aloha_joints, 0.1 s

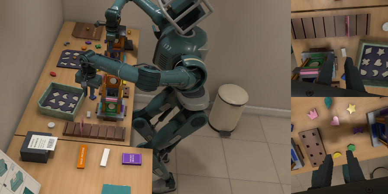R joints 113 52 -102 122 -75 88 79, 368 -188 216, 0 -1 -100, -18 -98 1, 26. L joints 121 35 -122 92 116 -78 109, 495 194 217, -1 0 -100, 89 -45 -1, 21. Torso joints 337. Base. Camera 509 1291 1223, -19 -72 -67, -98 15 12
[2.118, 0.618, -2.130, 1.598, 2.017, -1.366, 1.908, 0.19, 1.971, 0.901, -1.776, 2.133, -1.301, 1.542, 1.382, 0.24, 0.337, 0.000, 0.000, 0.000]

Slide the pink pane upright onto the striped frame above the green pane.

[2.016, 0.633, -2.167, 1.519, 1.954, -1.294, 2.060, 0.19, 1.971, 0.901, -1.777, 2.133, -1.302, 1.542, 1.383, 0.24, 0.337, 0.000, 0.000, 0.000]
